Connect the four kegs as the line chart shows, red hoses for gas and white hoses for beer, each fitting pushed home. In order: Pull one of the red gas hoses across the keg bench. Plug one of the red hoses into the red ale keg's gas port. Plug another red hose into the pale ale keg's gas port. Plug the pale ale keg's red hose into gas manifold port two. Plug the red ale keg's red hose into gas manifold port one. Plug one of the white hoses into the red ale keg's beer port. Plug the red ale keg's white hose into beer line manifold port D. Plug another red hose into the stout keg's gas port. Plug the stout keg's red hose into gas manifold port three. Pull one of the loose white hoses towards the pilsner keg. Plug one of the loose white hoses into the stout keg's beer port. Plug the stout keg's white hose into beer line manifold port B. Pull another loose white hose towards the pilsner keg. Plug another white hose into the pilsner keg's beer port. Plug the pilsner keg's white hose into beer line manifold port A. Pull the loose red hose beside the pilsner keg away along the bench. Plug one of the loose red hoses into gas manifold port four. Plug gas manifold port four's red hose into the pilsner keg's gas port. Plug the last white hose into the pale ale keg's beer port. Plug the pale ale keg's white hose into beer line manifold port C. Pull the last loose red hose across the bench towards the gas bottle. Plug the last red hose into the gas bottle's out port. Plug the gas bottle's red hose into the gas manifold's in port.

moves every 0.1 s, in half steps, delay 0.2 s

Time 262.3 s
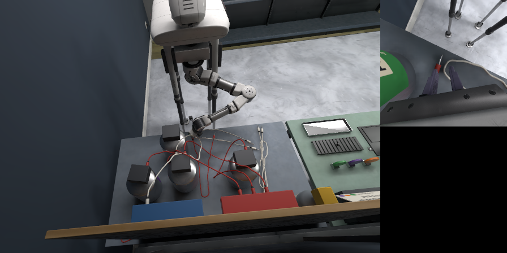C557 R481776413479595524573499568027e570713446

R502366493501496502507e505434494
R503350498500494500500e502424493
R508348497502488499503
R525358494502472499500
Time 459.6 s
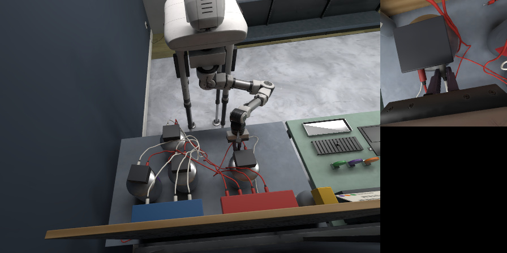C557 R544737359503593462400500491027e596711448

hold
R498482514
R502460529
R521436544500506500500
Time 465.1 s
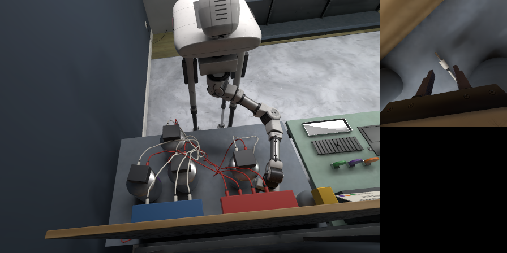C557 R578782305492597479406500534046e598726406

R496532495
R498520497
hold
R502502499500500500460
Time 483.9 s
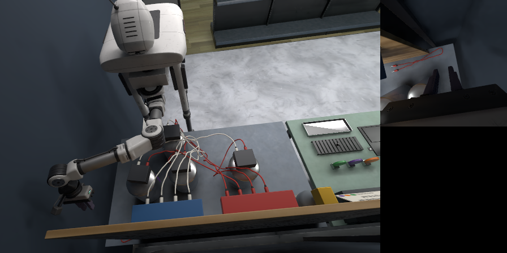C557 R370708277503594466400500491024e445666342

R508622467494500499500e508560487
R509622468494500499500e503560488
R509620468494500499500e503560490
R507618470493500500500e498556491
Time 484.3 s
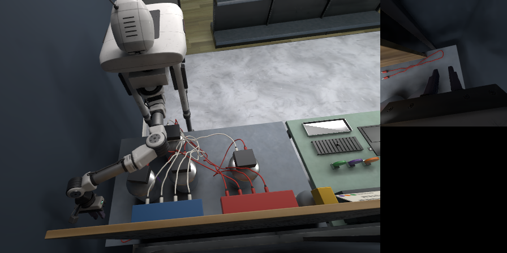C557 R371733270504593462400500491024e447678340

R507608472
R505592476496500501500
R504566482497500500500
R502544489497500500500
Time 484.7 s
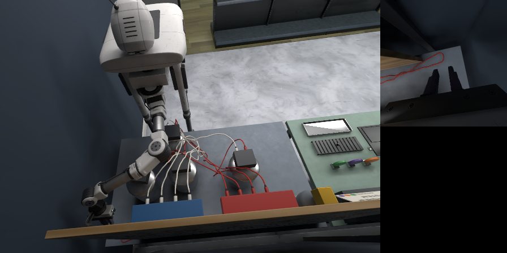C557 R373755265504591459400500491024e446690338

R502522493
R502508499
hold
hold
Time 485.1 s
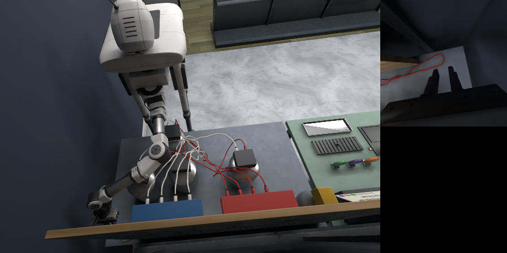C557 R373761263504591458400500491024e445694338

Re497488500
Re493464500
Re483440500
R498498501e478428504
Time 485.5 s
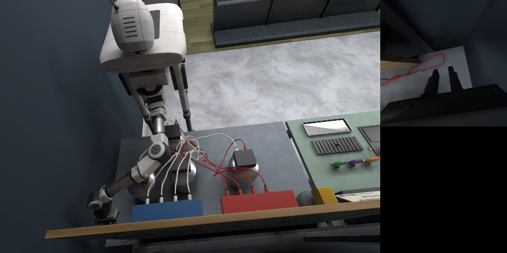C557 R373761263504591458400500491024e445691338

Re472430506
R498500501500502500500e468434507
Re464436509
R500498500e460440510
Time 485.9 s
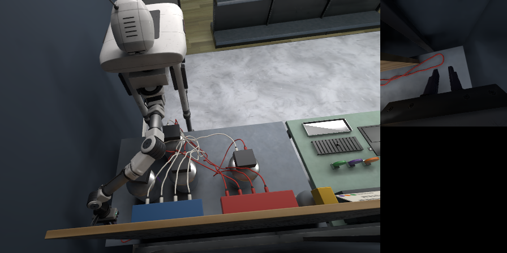C557 R373761263504591458400500492024e439677339

Re457446512
Re467464510
hold
R502500499
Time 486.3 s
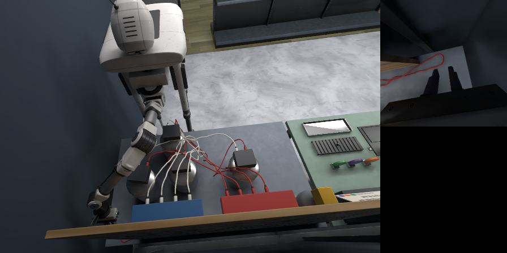C557 R373761263504591458400500492024e431666341

hold
hold
R500520493500498500500e502522493
R502542486e505552484
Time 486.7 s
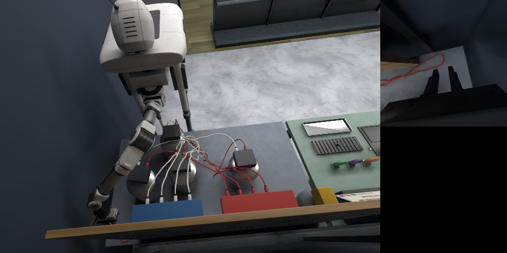C557 R373761263504591458400500492024e431666341

R503566478500496500500e507578480
R506574471e504594479
R504580469500496500500e496594485
R506578471500496500500
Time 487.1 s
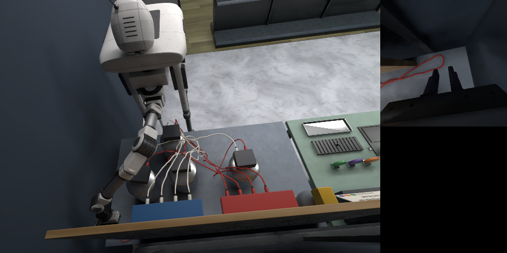C557 R373772259504591458401500490024e432680337

R504568475
R503556478
R501542482
R502530486
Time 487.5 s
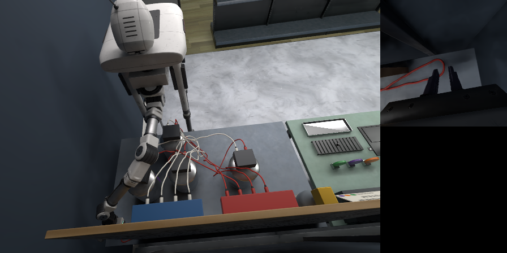C557 R374786253505591459401500488024e429694336

R501516492
hold
hold
R500502500500500500476
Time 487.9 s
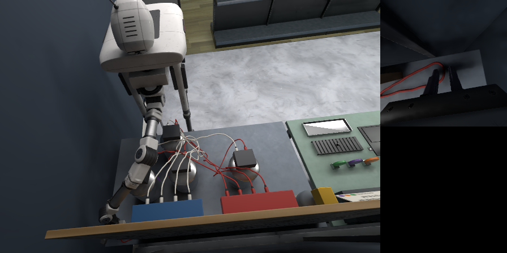C557 R375790252505591458401500488024e427698336

hold
hold
hold
hold
R502502499
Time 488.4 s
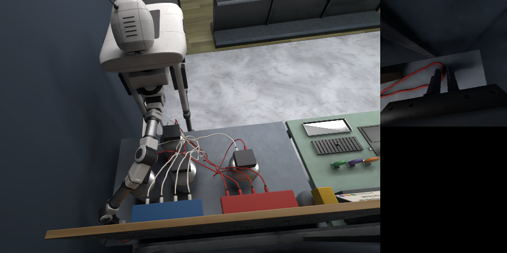C557 R374790252505591458401500488005e427698336

hold
hold
R503482500
R504456505
R504424509e523440500
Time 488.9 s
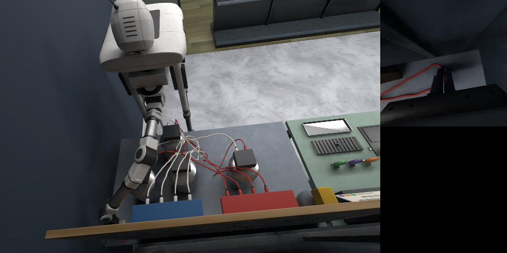C557 R375788252505591458401500488005e428698336

R506404515e526420505
R506390515497500500500
R506386518
R508386521497500500500e533422518
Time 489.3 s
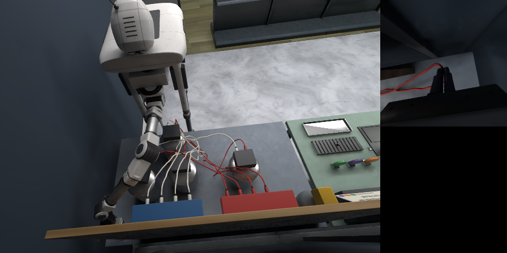C557 R376771254505590457401500488005e433683337

R507384522497500500500e538430521
R506382525494500499500e544442522
R506382528492502499500e552462519
R507384530490502497500e553478518
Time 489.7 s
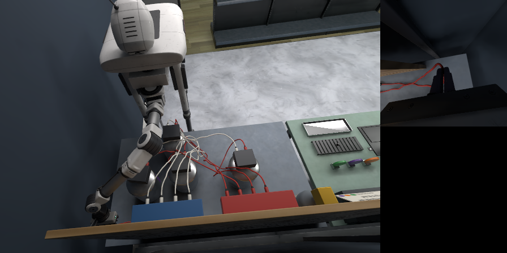C557 R377747259505589455401500488005e441669341

R507384530490502497500e551492514
R505386526490502500500e548498514
R502390526490504500500e538500511
R502396526489504498500e530498510
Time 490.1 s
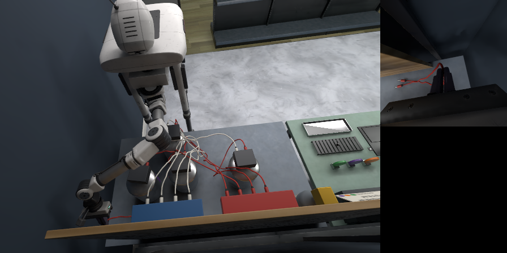C557 R379724265505585448400500490005e452666344

R501400524489504498500e523500508
R500404523487506500500e517490510
R498408521487506500500e514490509
R497412520487506500500e508490507
